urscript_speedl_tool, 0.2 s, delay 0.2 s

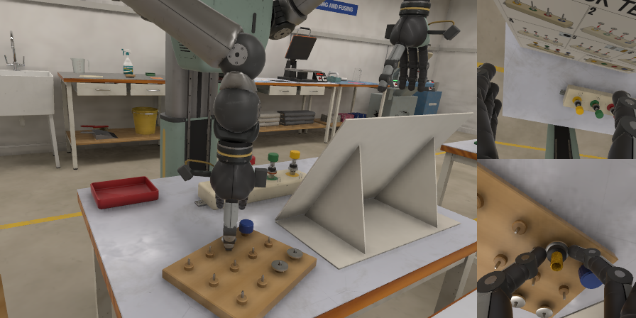R 6 319 540, 1 100 0, 0 0 100, 23, tips 0 -21 145, 23 104 128, 0 20 146, -23 104 128. L 379 45 798, 0 100 0, -76 0 -65, 126, tips 0 76 145, 23 -74 147, 0 -74 147, -23 -74 147. Base. Camera 357, 2 30 95, 100 -7 0

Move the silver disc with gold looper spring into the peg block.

speedl(in_tool([0.000, 0.000, 0.000, 0.00, 0.00, 0.00]), a=5) # right
rq_move(143) # right
set_thumb([0.000, -0.085, -0.002]) # right
set_index([0.000, 0.000, 0.000]) # right
set_middle([0.000, 0.051, 0.004]) # right
set_ring([0.000, 0.000, 0.000]) # right
speedl(in_tool([0.000, 0.000, 0.000, 0.00, 0.00, 0.00]), a=5) # left
rq_move(0) # left
set_thumb([0.000, 0.000, 0.000]) # left
set_index([0.000, 0.000, 0.000]) # left
set_middle([0.000, 0.000, 0.000]) # left
set_ring([0.000, 0.000, 0.000]) # left
set_base([0.000, 0.000, 0.00])
